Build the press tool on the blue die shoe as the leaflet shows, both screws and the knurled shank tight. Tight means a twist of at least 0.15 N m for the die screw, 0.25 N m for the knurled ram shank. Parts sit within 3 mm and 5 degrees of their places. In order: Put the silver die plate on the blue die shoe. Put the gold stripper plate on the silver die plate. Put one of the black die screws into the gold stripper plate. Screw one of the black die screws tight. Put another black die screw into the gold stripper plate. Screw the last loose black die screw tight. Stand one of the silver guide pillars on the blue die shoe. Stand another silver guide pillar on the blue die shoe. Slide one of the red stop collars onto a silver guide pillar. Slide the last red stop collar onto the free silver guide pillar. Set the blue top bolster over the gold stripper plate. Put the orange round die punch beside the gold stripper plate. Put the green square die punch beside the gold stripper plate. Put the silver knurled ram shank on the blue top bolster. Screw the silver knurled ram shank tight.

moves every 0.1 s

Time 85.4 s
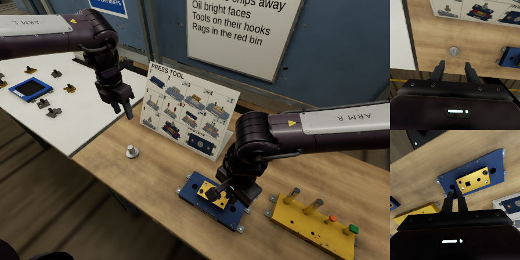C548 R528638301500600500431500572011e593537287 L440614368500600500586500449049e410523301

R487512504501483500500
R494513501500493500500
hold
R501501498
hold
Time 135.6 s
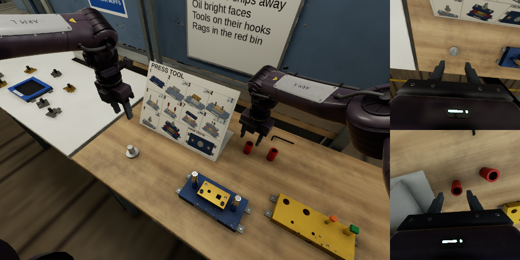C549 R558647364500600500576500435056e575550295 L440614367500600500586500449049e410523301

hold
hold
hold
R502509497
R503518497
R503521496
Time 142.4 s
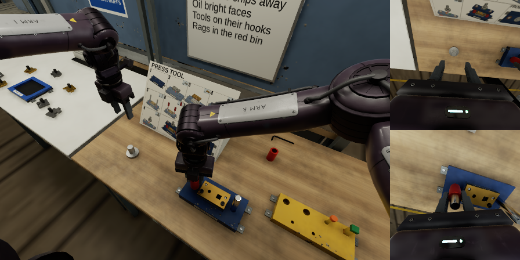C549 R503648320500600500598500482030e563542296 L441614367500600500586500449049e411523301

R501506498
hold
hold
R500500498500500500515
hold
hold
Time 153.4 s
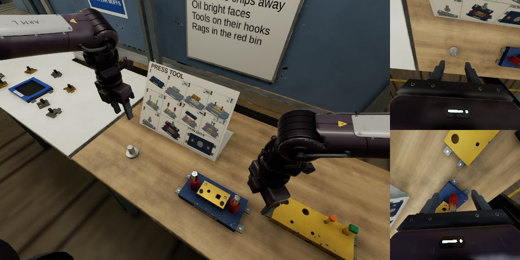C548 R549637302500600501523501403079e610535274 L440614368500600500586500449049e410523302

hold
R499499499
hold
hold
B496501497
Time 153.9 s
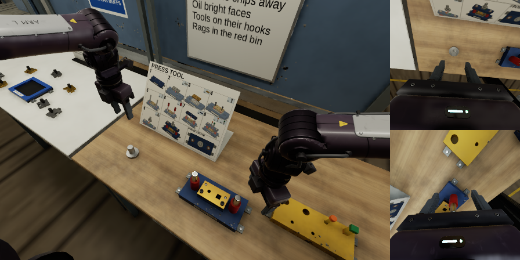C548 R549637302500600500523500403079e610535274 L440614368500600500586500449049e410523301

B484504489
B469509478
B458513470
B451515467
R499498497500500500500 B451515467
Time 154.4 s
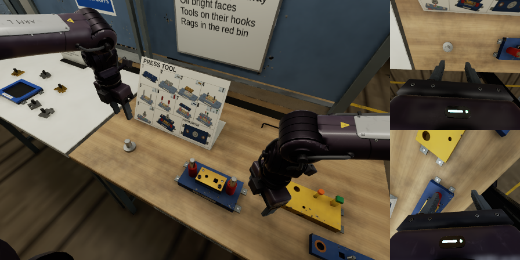C549 R549637301500600501523501403079e610535273 L440614366500600500586500449049e409523300

B459513472
B472509480
B488504491
hold
hold
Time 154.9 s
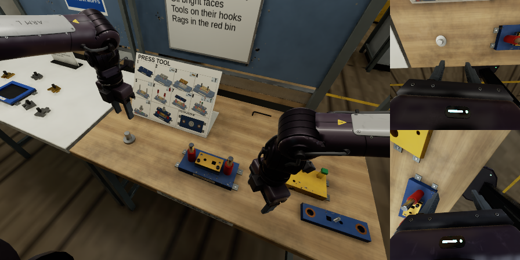C548 R550637303500600500523500403079e610535276 L441614369500600500586500449049e412524303

hold
hold
hold
hold
hold
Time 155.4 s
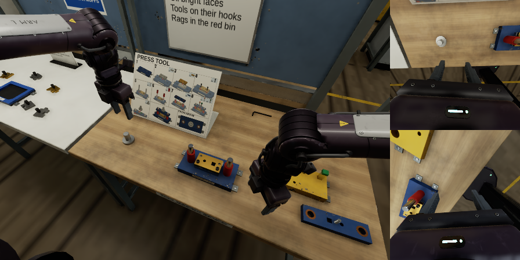C548 R549637302500600500523500403079e610535275 L440614368500600500586500449049e410523302

hold
hold
R513501497500503500500
R527502494500506500500
R540504492500509500500
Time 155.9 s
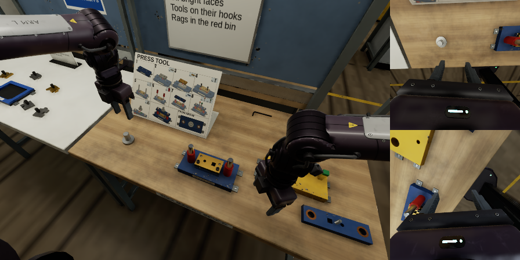C549 R555638301500600500519500402079e614536270 L440614367500600500586500449049e410523301

R550507491500512500500
R554508491500513500500e529508459
R555507491500513500500e524508458
R554507491500513500500e522516456
R554507491500513499500
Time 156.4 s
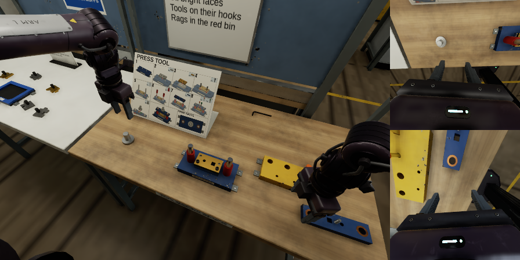C548 R583641297499600500495500400079e628542246 L440614368500600500586500449049e410523302

R554507491500513499500
R553507491500513499500
R553507492500513500500
R550508492500512500500
R536514493500509499500
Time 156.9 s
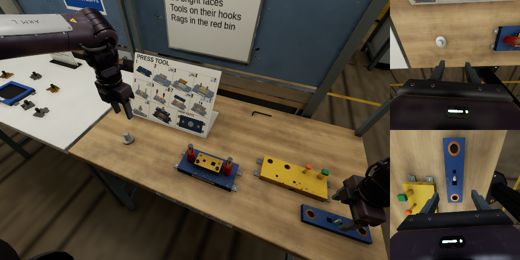C548 R612646293499600500471499404079e633549227 L440614368500600500586500449049e410523302

R520518496500505499500
R508512498
hold
R499499499
R499499499
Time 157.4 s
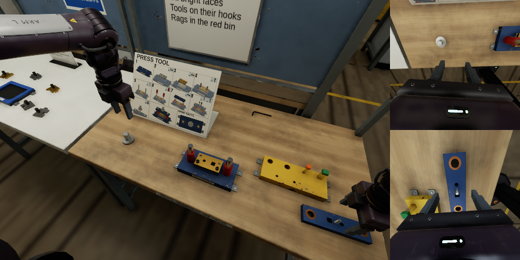C548 R618651292499600500467499406079e633550226 L440614368500600500586500449049e410523302

R499501499
R496508498
R494515497501501500500e500506507
R495520498e499509507 Le503501503
R496522498e499507510
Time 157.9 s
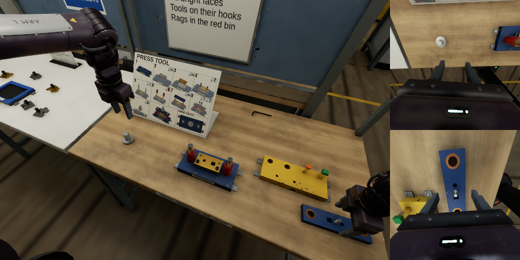C548 R617656291500600500466500406079e633552228 L440614368500600500586500449049e410523302

R498522499500500499500e498505513
R499519499
R499510499
hold
R500499499
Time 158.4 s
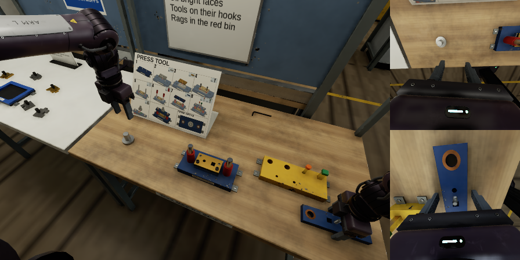C548 R616666291500600500466500406079e632554232 L440614368500600500586500449049e410524302

hold
R499499499500500500460
R499499499500500500460
R499499499500500500460
hold
hold
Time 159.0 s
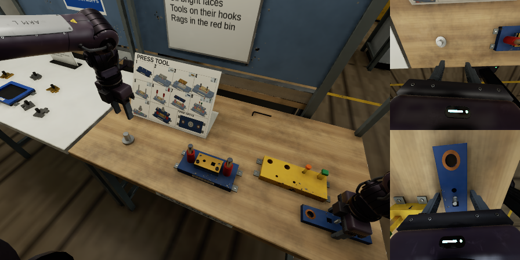C548 R616666291500600500466500406065e633554232 L440614368500600500586500449049e410524302

R500499499501500500460
R500499499501500500490
R500499499500500500490
R499497500500500500490
R497486501
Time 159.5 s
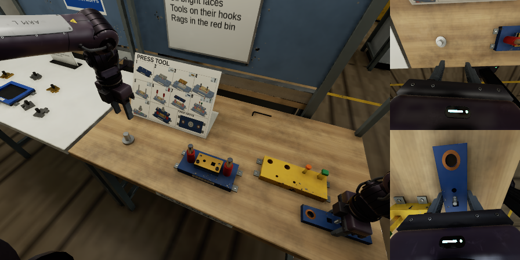C548 R616666291500600500466500406055e632554231 L440614368500600500586500449049e410524302

R492474503501498500500
R481467510501485500500
R469464515501472500500
R461469519501466500500
R459475521500465500500e493489534
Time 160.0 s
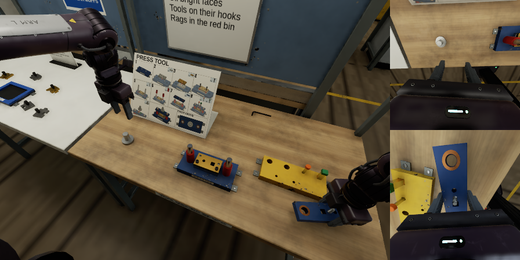C548 R604653297500600501501501400055e631552235 L440614368500600500586500449049e409524302

R459479520500465500500e490489539 Le505500503
R460478521501465500500e488487536
R460478519501465500500
R459477519501466500500
R459478519500466500500
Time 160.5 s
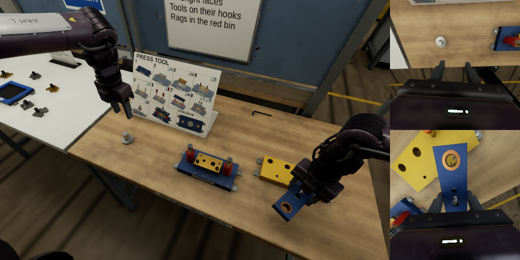C549 R582643308500600500564500423055e625545254 L440613367500600500586500449049e409523301

R459479519500466499500
R459479520501466500500
R460479519501466500500e472486533
R460478519501466500500e469485532
R460478518501466500500e468486529
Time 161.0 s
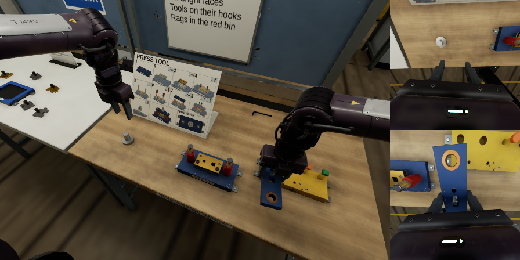C549 R561635319500600500598500480055e612539272 L440614367500600500586500449049e410523301

R460478518501466500500e466487527
R461478518501466500500e463486525
R461478519501466500500e463487522
R461479518501466500500e462487519
R461479518501466501500e459486517
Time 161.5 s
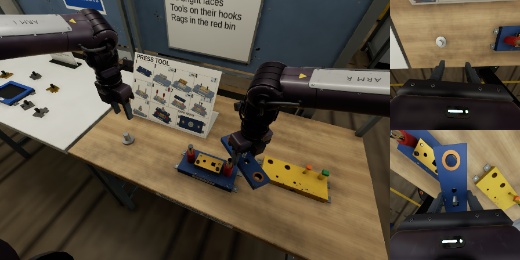C549 R539627330500600500589500545055e593532285 L440614367500600500586500449049e410523300

R462479518501466501500e457487515
R465483517501466500500e458490512
R469490515501467500500e460494510
R475502511501475500500e466501509
R481512509501484501500e473509509
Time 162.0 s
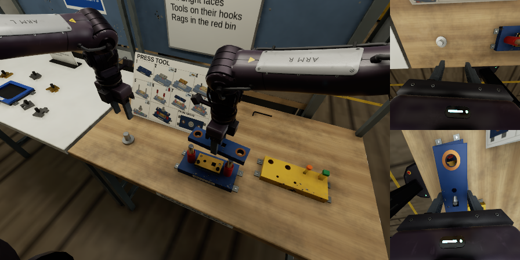C549 R521623339500600500547500588055e573528291 L440614367500600500586500449049e410523300

R490519504e481514508
R497519501501499500500e488514506
R501510498501500500500e493510504
Re496504502
hold
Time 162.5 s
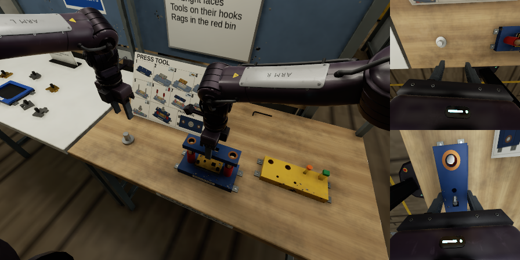C549 R517632341500600501540499591055e569533293 L441614367500600500586500449049e410523300

hold
R501495498500500500500
hold
R500496498
R498497498
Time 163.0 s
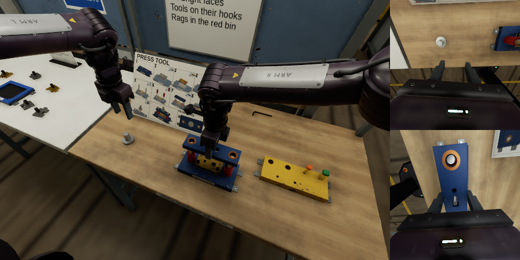C549 R517633341500600501540500591055e568533293 L440614367500600500586500449049e410523300

R497498498500499500500
R499498498
R500498498
R502499498
R502499498
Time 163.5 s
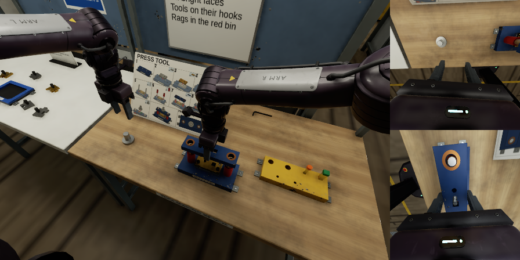C549 R516635341500600500540500592055e567534294 L441614367500600500586500449049e410523300

hold
hold
hold
R501495498499500499500
R501493498
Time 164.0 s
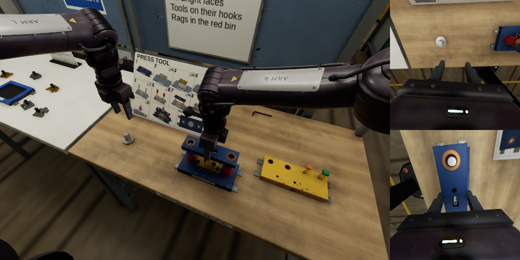C549 R516635341499600500540500592055e568535294 L440614367500600500586500449049e410523301

R501493498
R501493497
R502496497
R501499498
R501498498
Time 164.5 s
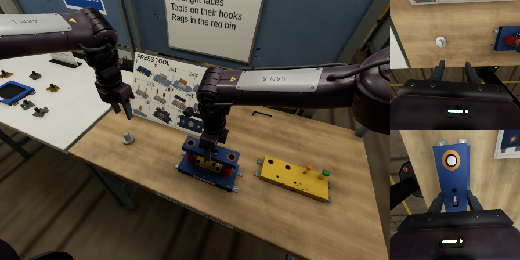C549 R516635341500600500540500592055e567535294 L441614367500600500586500449049e410523300

hold
hold
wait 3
R500494497
hold
hold
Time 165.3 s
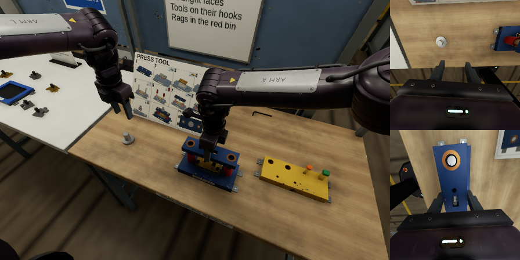C549 R516636341500600500540500592055e567535294 L440614367500600500586500449049e410523300

hold
R501504498
R501514498
R501516498
R500510498
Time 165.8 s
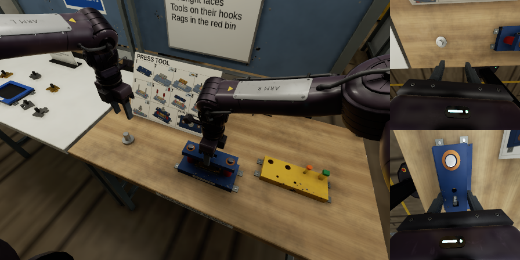C549 R516643341500600500540500592055e566539295 L440614367500600500586500449049e410523300

R501502498
R501496498
hold
hold
R500500498500500500514
hold
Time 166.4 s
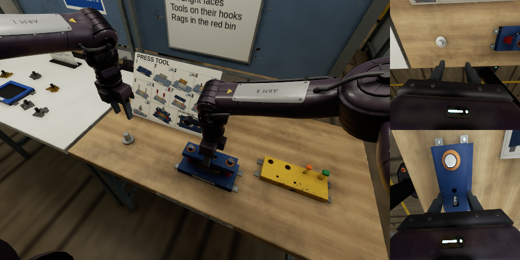C549 R516644341500600500540500592055e566540295 L440614367500600500586500449049e410523301

hold
hold
hold
hold
hold
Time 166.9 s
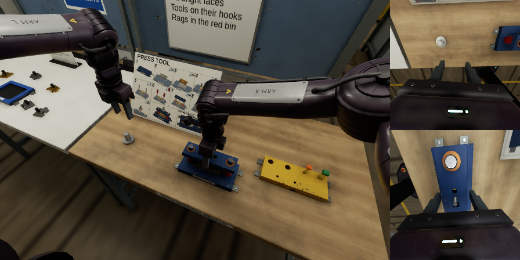C549 R516644341500600500540500592069e566540295 L441614367500600500586500449049e411523301

hold
hold
R502486498
R506472498500500500463
R517464498
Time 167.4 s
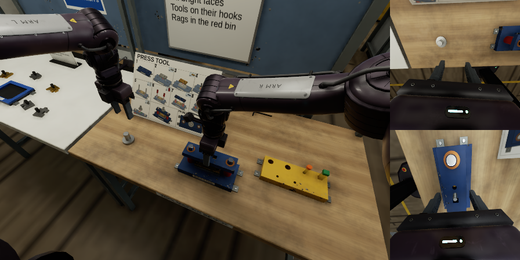C549 R517639341500600500540500592069e568537295 L441614367500600500586500449049e411523301

R530465496
R542477495
R550491494e533489488
R553500495e533494487
R552504495e531498487
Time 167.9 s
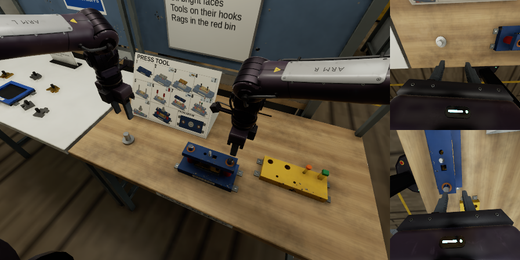C549 R539629340500600500540500592032e585528288 L441614367500600500586500449049e410523301

R552506494
R552505495
R553505495e531509484
R553505494e530513484
R553506494e529516483
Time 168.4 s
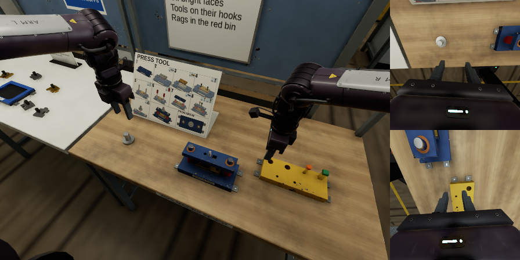C549 R565632337500600500540500592032e603531278 L440614367500600500586500449049e410523301

R553506495
R552506495
R552505495e519512484
R551505494
R548508494
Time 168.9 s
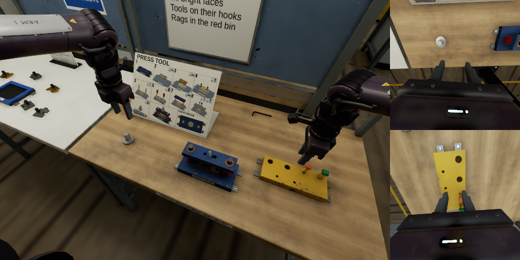C549 R597636335500600500540501592032e615537268 L440614367500600500586500449049e410523301

R534513496
R519517498e504516499
R507511499
R501504499
hold
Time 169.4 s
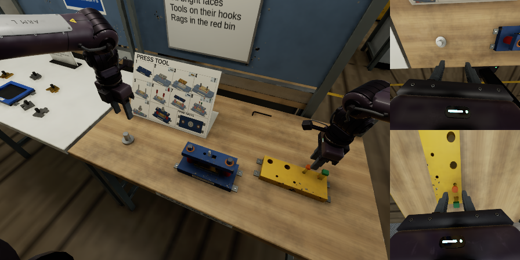C549 R607642334500600500540501592032e618542266 L440614367500600500586500449049e410523301

R499499498501501500500
hold
hold
hold
hold
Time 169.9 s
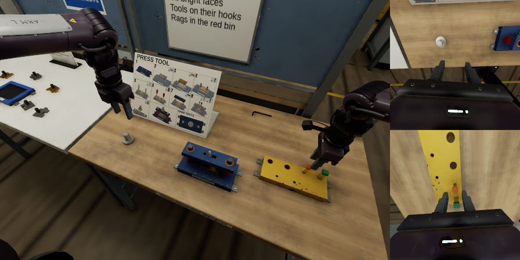C549 R607642334500600500540500591032e618542266 L440614367500600500586500449049e410523301

R499499500
R499499500
hold
R499500499
hold
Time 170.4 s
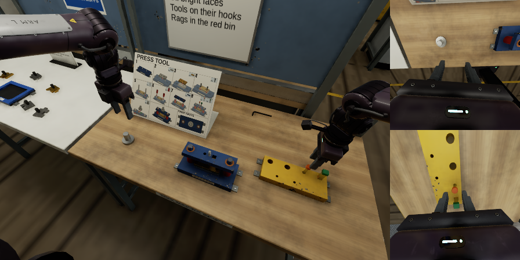C549 R606642334500600500540500591032e618542266 L440614367500600500586500449049e410523301

hold
R499507499
R499515499
R500518498
R500515499500499499500
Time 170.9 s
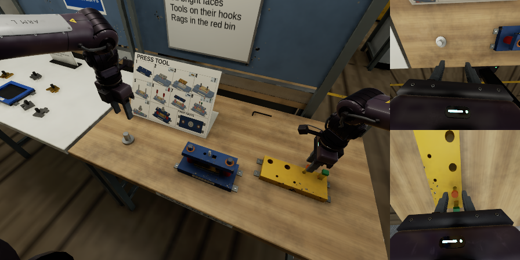C549 R606648334500600500540500591032e617544268 L440614367500600500586500449049e410523301

R499509499
R499502499500500500500
hold
hold
R500499499500500500467
hold
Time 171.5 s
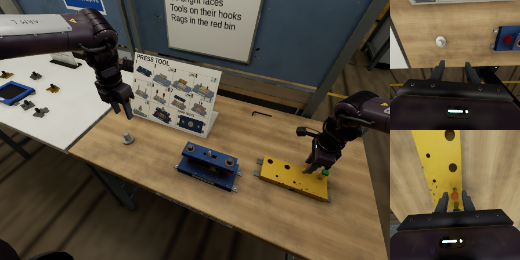C548 R606650335500600500540500592032e616546269 L440614367500600500586500449049e410523301

hold
hold
hold
hold
hold
hold
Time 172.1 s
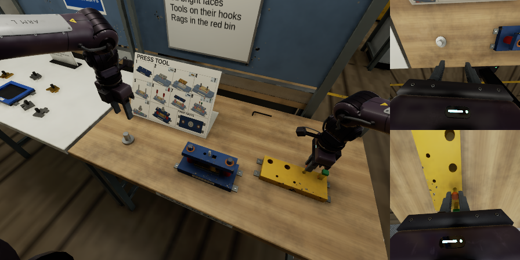C549 R606650335500600500540500592016e616546269 L440614367500600500586500449049e410523301

R500497498
R500485498
R498472499
R493460499
R484456500
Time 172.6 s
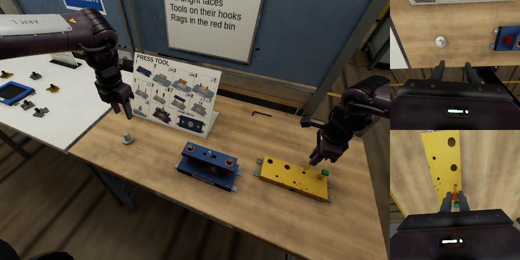C549 R604637335500600500540500592016e617541266 L440614367500600500586500449049e410523301

R469465501500500500500
R455478503
R449485504
R447487504
R447488504e474487522
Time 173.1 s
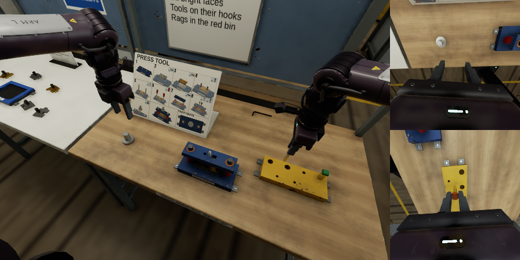C549 R579626337500600500540500592016e612535272 L440614367500600500586500449049e410523301

R448487503e471484522
R448486503e471490521
R448487503e468490520
R449487504e464487519
R450487504e464491518
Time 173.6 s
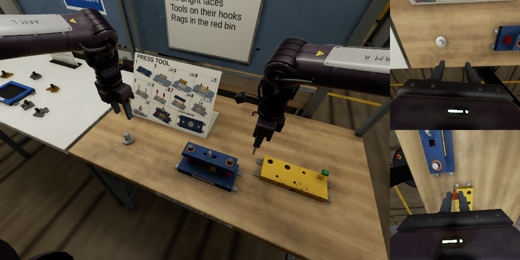C549 R550619340501600500540500592016e596528282 L440614367500600500586500449049e410523301

R449487503e463494517
R449487503e458490514
R449486504e456491512
R449488503e456497511
R452497503e458505511
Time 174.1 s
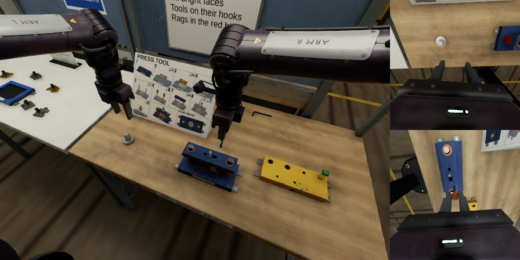C549 R522613343501600500540500592016e574523289 L440614367500600500586500449049e410523301

R458508503e461511510
R473518501
R489522499
R499517499
R501509499
